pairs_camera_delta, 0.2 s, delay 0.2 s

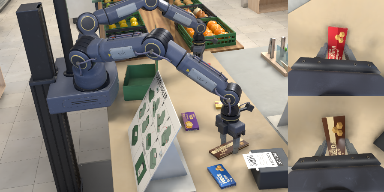R 325 191 1383, 9 88 47, 50 37 -78, 56. L 317 -181 2078, 9 88 47, -33 47 -82, 50. Base. Camera 859, -9 -88 -47

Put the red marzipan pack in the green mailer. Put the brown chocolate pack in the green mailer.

R: position x=-19 y=-71 z=-1 rotation rx=-0.1 ry=-1.7 rz=-0.8 grip=-7 | L: position x=-5 y=-35 z=-19 grip=-7 | base forward=+0 left=+0 turn_left=+0.0
